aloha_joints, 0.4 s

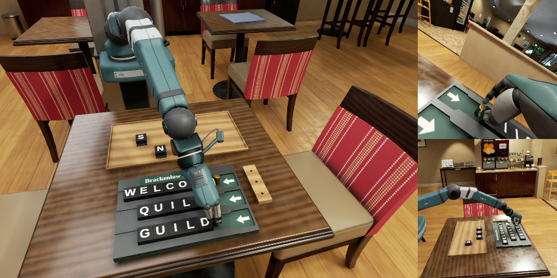R joints -8 67 52 17 18, 846 134 806, 11 20 -97, 99 -11 9, 7, tips 12 32 124, 17 63 125, 7 45 63. Torso joints 556. Camera 1182 0 1328, -74 25 -62, 32 95 1
[-0.138, 1.177, 0.900, 0.303, 0.308, 0.07, 0.012, 0.032, 0.124, 0.017, 0.063, 0.125, 0.007, 0.045, 0.063, 0.556]

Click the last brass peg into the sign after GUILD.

[-0.135, 0.877, 1.250, 0.254, 0.306, 0.41, 0.014, 0.009, 0.124, 0.016, 0.084, 0.126, 0.006, 0.043, 0.073, 0.556]
